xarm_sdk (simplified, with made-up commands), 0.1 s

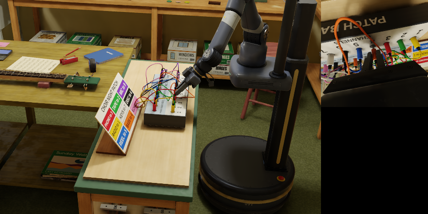R 439 442 112, 66 12 -75, -18 98 1, 14. Base. Camera 362 2149 998, 8 -87 -49, -99 -10 2
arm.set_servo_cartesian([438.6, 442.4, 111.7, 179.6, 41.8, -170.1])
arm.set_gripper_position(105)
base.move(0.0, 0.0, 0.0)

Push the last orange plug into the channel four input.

arm.set_servo_cartesian([438.5, 441.9, 93.7, 179.8, 41.3, -169.9])
arm.set_gripper_position(0)
base.move(0.1, 0.0, 0.0)
